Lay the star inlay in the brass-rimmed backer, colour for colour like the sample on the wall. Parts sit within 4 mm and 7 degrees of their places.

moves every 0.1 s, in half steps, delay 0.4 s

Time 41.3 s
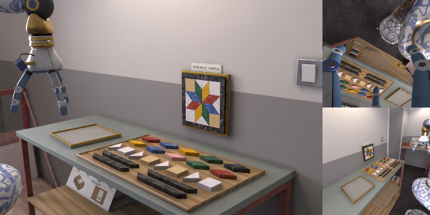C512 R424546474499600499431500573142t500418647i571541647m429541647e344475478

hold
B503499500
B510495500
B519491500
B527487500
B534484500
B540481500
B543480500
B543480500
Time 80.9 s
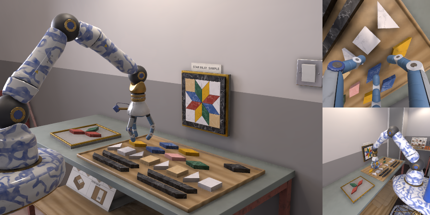C512 R479605588498600499557502582056t500464647i531518646m469518647e422497557

R590508422500504498500
R592510423
R592512423499502498500
R587512426499504498500
R572512439
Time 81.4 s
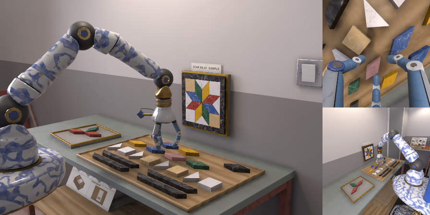C512 R504607567498600499560502580056t500464647i531518646m469518647e438506549

R554510455500502498500
R528506476
hold
hold
hold
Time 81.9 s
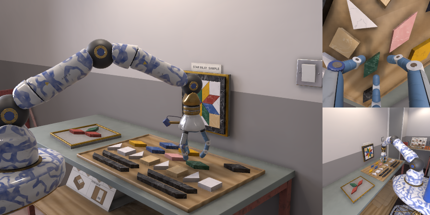C512 R526610548499600499562502578056t500464647i531518646m469518647e452521540

R502500500
hold
R500508500
R498522501
R498528501
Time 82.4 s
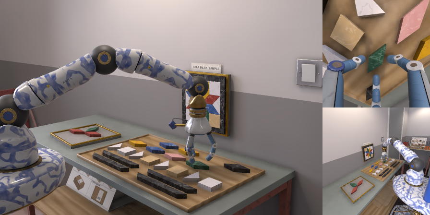C512 R529610546499600499562501578056t500464647i531518646m469518647e452522540

R498524501
R500514500
hold
hold
Rt500503500i498499500m503498500
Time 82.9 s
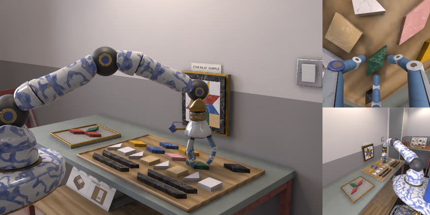C512 R529614546499600499562501578056t500464647i531518646m469518647e453523540

Rt500505500i496498500m504497500
Rt500505500m504497500
Rt500505500i496498500m505498500
Rt500505500i496498500m505498500
R500500500t500502500m505498500
Rt500502499i499499499m502498499
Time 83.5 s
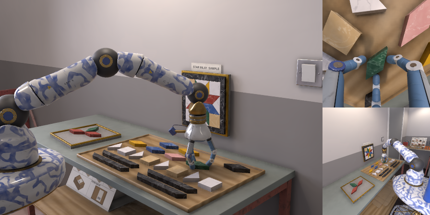C512 R529616546499600499562501578051t500467647i529517646m471517647e453524540

Rt500505498i495496498m505496497
Rt500509497i491494497m509494496
Rt500509497i490493496m510493496
Rt500509497
R500494500m508494497
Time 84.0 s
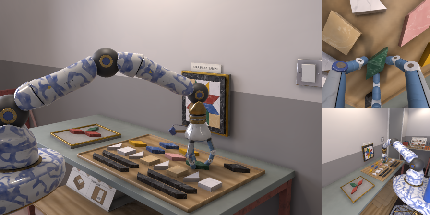C512 R529616546499600499562501578042t500471647i526515646m476514646e453524540

R500488500i492493497
R500480500m507494497
R500472500
R500462500
R498460500
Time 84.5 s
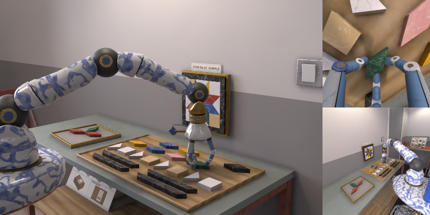C512 R529615546499600499562501578040t500471646i524515646m478514646e453524540

R500474500
R500490500i493492497
hold
hold
R476496515502492500500e484478515
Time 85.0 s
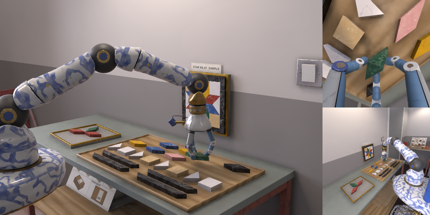C512 R529607546500600499562501578040t500471646i524515646m478513646e452520539

R451494534502482500500e466454523
R429490551500474500500
R416492560498468500500i493492497m506493497
R411494565500466500500
R411494565500464502500
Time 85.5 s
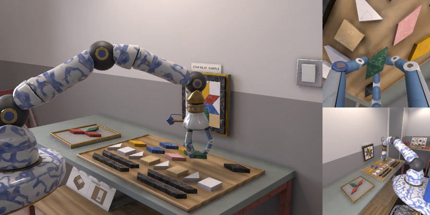C512 R525606549499600500559501581040t500471646i524515646m478513646e450518541

R411496563500464502500
R411496563500466502500
R411496563500466500500
R411498565500466500500
R409498565500466502500i494491497m505494498
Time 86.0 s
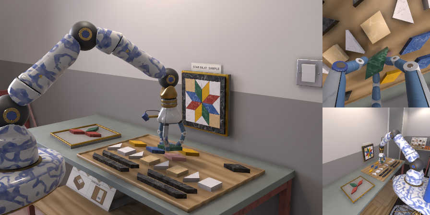C512 R500605567500600499528501596040t500471647i524514646m477513646e433500547

R409498565501466502500
R411500563501466502500
R411500563500466502500
R411500563500466500500
R411502565500466500500
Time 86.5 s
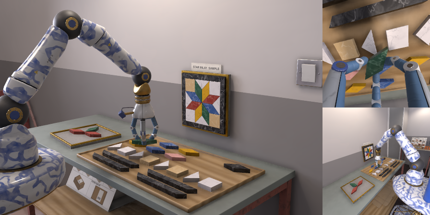C512 R475604585501600500495500600040t500471647i524514646m477513646e420492551

R411502563500464502500
R409502563501464502500
R409502563502466500500
R411502565500466500500
R411504565500466502500
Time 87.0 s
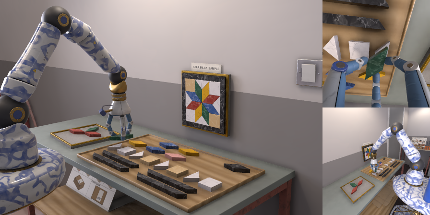C512 R450605602501600499463501593040t500471647i525514646m477513646e410489555

R411504563501466502500e470508530
R412504562502466500500
R409506563502466500500
R411506563500466500500i494491497m504494498
R414506562500466500500
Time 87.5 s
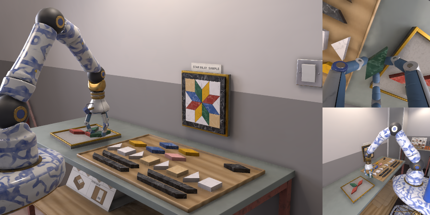C512 R425606620500600500434500575040t500471647i525514646m477513646e403490563

R427508551502472500500
R446508537501480502500
R473504520501490502500
R492500506502496500500
R500498500
